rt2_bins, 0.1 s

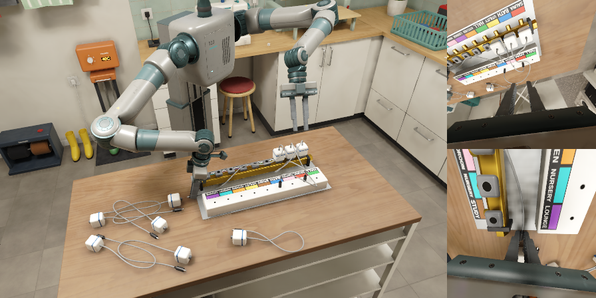R 376 -506 24, -18 -18 -97, 72 -70 0, 12. L 640 -163 249, 39 -43 -82, 75 66 1, 29. Base. Camera 1066 -1105 949, -51 59 -62, 78 62 -5

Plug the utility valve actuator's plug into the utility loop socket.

0 131 128 144 138 128 132 255 128 128 128 128 128 128 198 128 128 128
